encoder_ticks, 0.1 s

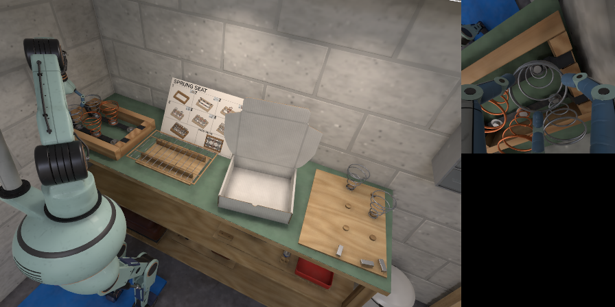R joints -52 49 66 -7 60 23, 382 499 920, 1 1 -100, 85 52 1, 76, tips 0 -46 147, 40 23 146, -40 23 146. Torso joints 278. Base. Camera -357 -649 1715, 69 26 -67, 42 -91 7
1462,2610,2798,1967,2727,2315,76,0,-46,147,40,23,146,-40,23,146,278,0,0,2048

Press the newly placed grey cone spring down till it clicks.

1463,2627,2791,1968,2726,2314,75,0,-46,147,40,23,147,-39,23,146,277,0,0,2048
